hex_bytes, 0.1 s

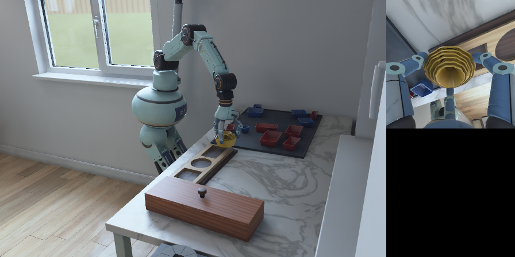R 123 606 1448, -1 100 -1, -99 -1 -12, 92, tips 0 -55 147, 45 26 147, -47 26 147. Base. Camera 700, -1 36 93, 100 4 0

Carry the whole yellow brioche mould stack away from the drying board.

8DC8DF80F7F88068BA75C800800800800800800800800800800800800
